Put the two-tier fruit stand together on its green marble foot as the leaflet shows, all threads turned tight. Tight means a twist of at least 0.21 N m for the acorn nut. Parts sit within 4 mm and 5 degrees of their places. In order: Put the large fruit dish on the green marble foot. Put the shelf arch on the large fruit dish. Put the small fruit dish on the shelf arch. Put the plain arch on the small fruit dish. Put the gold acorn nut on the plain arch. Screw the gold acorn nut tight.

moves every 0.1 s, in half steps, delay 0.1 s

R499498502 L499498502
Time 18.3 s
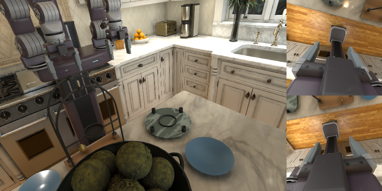C530 R415562416501600499424500435094e374460448 L466563460500600500424500435094e441459505

R499494502 L499494502
R499480502e500482500 L499480502e500482500
R499462502e500464500 L499462502e500464500
R499450502e499454502 L499450502e499454502
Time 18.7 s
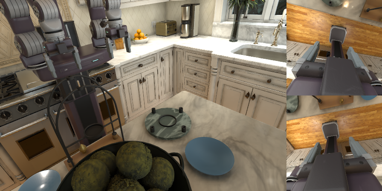C530 R415560416501600500424500435094e373459448 L466561460500600500424500435094e441458505

R499446502e495456504 L499446502e497456505
R499452502e499458502 L499452502e499458502
R499458502e501458498 L499458502e501458498
R499468502e506460495 L499468502e505460493
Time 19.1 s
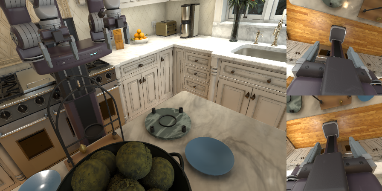C530 R415549416501600499424500435094e372449449 L466549460500600500424500435094e440449506

R500482500e506472495 L500482500e504472491
Re504488498
hold
hold
